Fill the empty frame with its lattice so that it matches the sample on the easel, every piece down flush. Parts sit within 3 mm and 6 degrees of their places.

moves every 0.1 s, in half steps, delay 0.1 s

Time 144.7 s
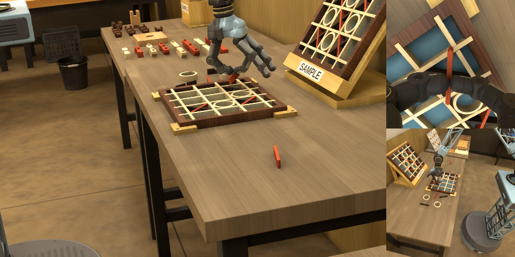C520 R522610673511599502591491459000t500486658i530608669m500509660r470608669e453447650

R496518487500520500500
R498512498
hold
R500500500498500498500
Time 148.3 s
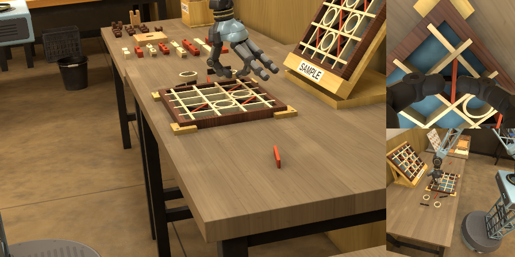C520 R522613679510599500585491447012t500481658i530621660m500517660r470619662e454449658

R510492628496500501500
R508500628495500503500
R507508623
R508518609498500502500
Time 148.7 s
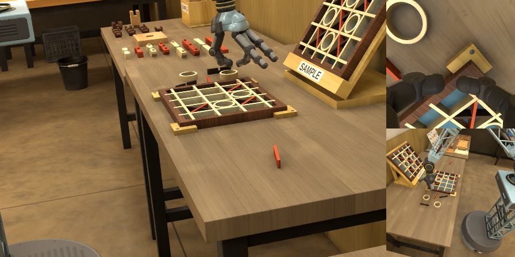C520 R524611705509600497585491447013t500481658i530624657m500517660r470619662e454451675

R506528587498500500500
R504532552
R502534523
R501520504500500500500
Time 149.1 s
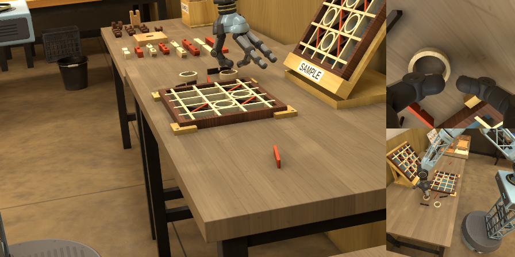C520 R526617721508600495585490448013t500481658i530624657m500517660r470619662e455458689

R500508500
hold
hold
R500510498t500502500m500498500r500506495
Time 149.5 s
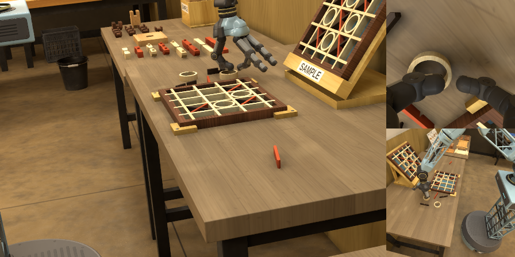C520 R526619721508600495585491448013t500481658i530624657m500517660r470619662e456461690

R500520498t500505500m500495500
R500516500m500495500
R500506500t500504500m500495500
Rt500504500m500495500
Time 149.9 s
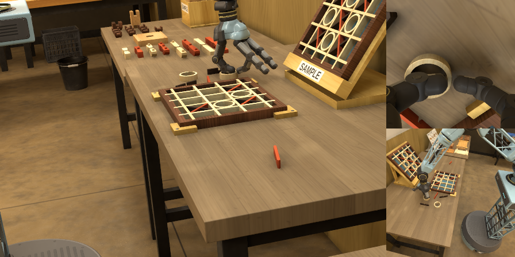C520 R526622721508600495585491448005t500485658i530624657m500513660r470624658e457462690

Rm500495500
Rt500504500m500495500
Rt500500499m500498498
Rt500501498i500495504m500496497r500497502
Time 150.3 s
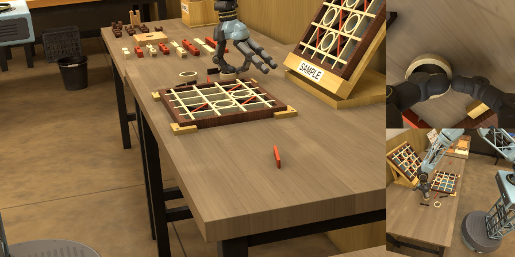C520 R526622721508600495585490448000t500487659i530624657m500510661r470624657e457462690

Ri500493506r500495505
R500494500t500503499i500493506m500495498r500494505
R500466500i500492506r500496503
R497440493i500492506r500497503e482456478
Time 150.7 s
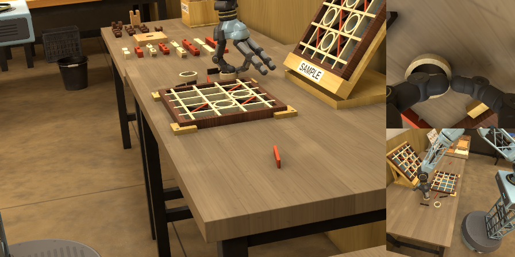C520 R526621721508600495585491448000t500486658i530618663m500509660r470618663e457462690

R489432459i500493505r500495503
R478444421500500500500t500503498i500494504
R473464393498500498500r500499500
R469482384
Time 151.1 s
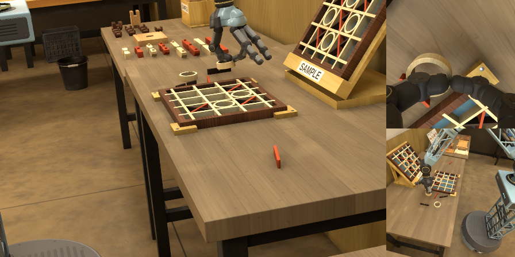C520 R523608710509599495585490448000t500486659i530610668m500509661r470609669e453451683

R467494382
R468500378
R468502378498500500500e490478433
R469504384
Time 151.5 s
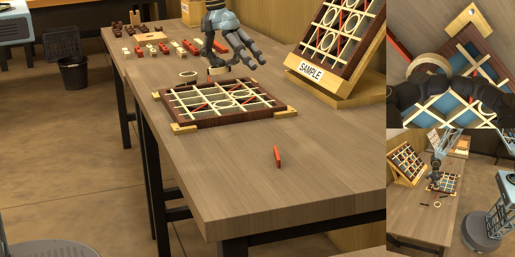C520 R515607682511599494585488448000t500486659i530609669m500509661r470609670e448442667

R471510397498502500500
R478516412
R484524444
R491526470
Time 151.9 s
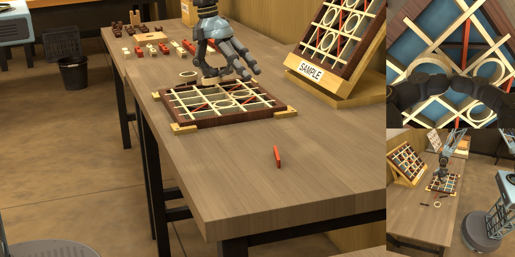C520 R510610665511599494584487447000t500486659i530609669m500509661r470609669e448441659

R496518489498500500500
hold
R500500500
hold
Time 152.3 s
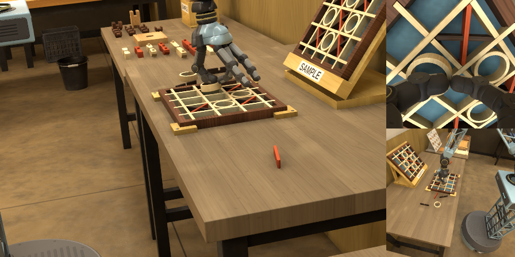C520 R509613663511599493584487447000t500486659i530609669m500509661r470609669e449442658

hold
hold
R500500502
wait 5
R498504502
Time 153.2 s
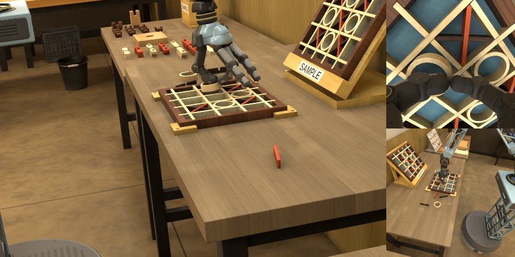C520 R510613663511599493584487447000t500486659i530609669m500509661r470609669e449443659

R498508502
R500510500
R500508500
R500506500
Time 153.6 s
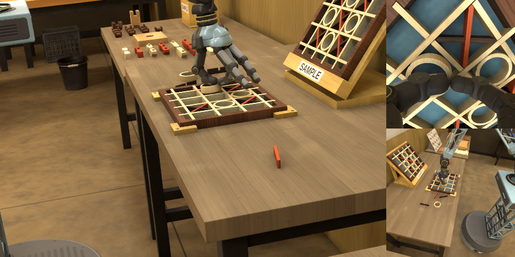C520 R510615663511599493584487447000t500486658i530609669m500509661r470609669e450444659

R500508500
R500510500
R500512500
R500512500
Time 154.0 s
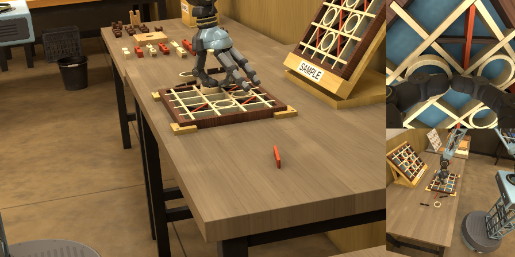C520 R510616663511599493584487447000t500486658i530609669m500510661r470609669e451445660

R500514500
R500500500
R500492502
hold
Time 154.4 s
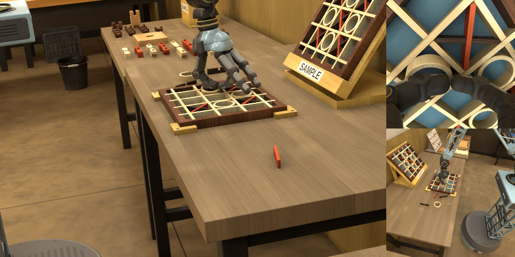C520 R510617663511599493584487447000t500487658i530608669m500510661r470609669e452446659

hold
hold
hold
hold
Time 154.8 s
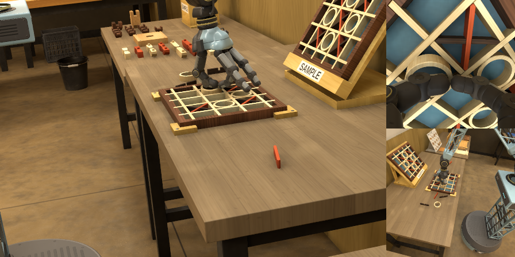C520 R510617663511599493584487447000t500487658i530608669m500510661r470609669e451445660

R500498500496500499500
R500494502490500498500
R499490504486500497500e491496557
R499488504482500497500e488496561
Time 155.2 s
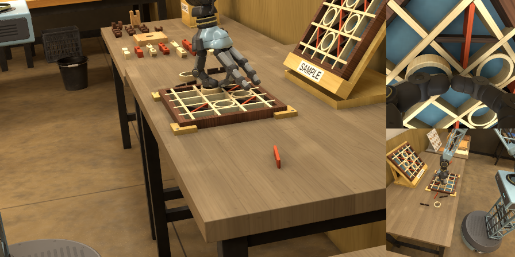C520 R510616663512599489584484448000t500487658i530608669m500510661r470609669e451445664

R500488500482500499500e488498563
R502492502484500499500e492502553
R502502502e498506532
R500508500
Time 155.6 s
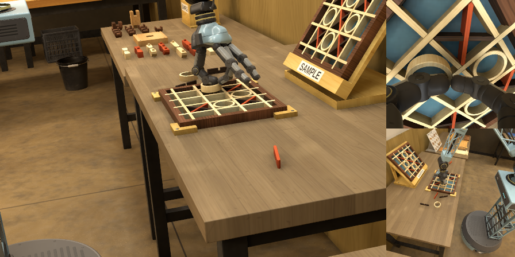C520 R510614664513597479584478450000t500487658i530608669m500510661r470609669e449444675

R498508500
R498508502
R498510502
R500512500
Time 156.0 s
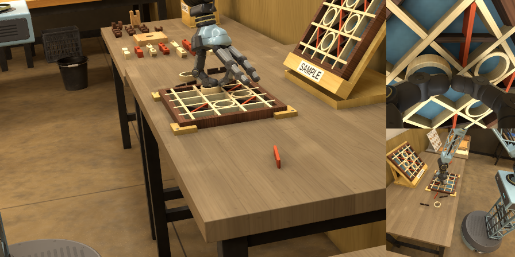C520 R509616663513597478584477450000t500487658i530608669m500510661r470609669e449446677

R502512500t500502499m500494496
R500512502
R500512500
R500510500
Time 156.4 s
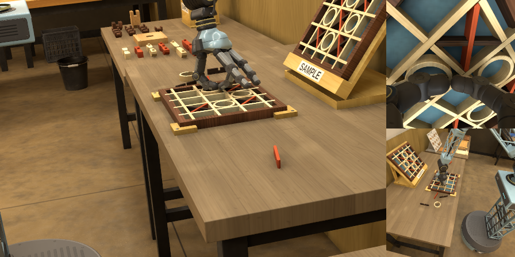C520 R510618663513597478584478450000t500487658i530608669m500510661r470609669e451448678

hold
hold
hold
Rt500501500m500496498r500504497
R500498500t500501500m500499500r500501499
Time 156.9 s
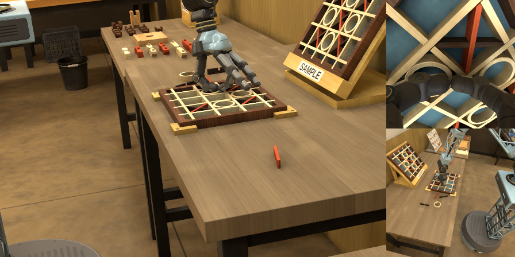C520 R510619663513597478584478450000t500487658i530608669m500510661r470609669e451449679

Rt500499500m500501500r500501500
R500496500
Rt500498500m500502500
R500494502t500496500i500505497m500505500r500506496
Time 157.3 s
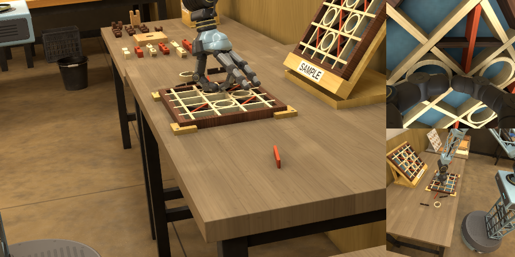C520 R510619664513597478584477450001t500486658i530608669m500510661r470608670e451448679

R495482507502502500500t500494500i500510493m500507499r500510492
R488470518504506499500i500512491r500511491
R473466546506512499500t500497500i500510492m500503499r500509492
R455472577506518499500t500499500i500507494r500508494
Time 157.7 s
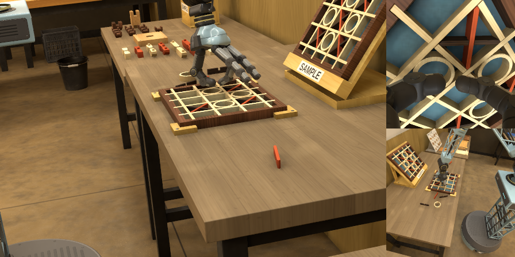C520 R508615666513597480582478447012t500481658i530618662m500517660r470618662e449445678

R445480597508520500500i500505496
R438492602508520500500
R440500601511520498500r500501499e472488554
R443510599509520498500e475496554
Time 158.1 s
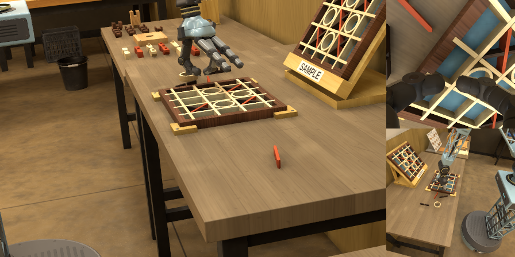C520 R497611686511598484573481435013t500480658i530625657m500517660r470624657e441440687

R449518584509518498500e482504552
R459526566506514499500
R476532538504510499500
R491532517504506501500
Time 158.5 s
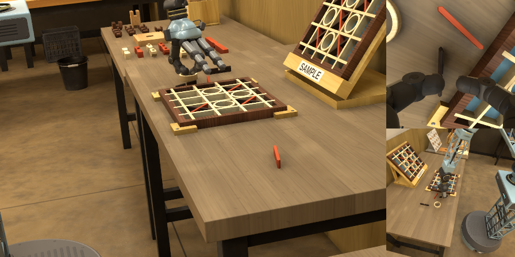C520 R487615702511599487565483426013t500480658i530625657m500517660r470624657e437440699

R500520502502502500500
hold
hold
hold
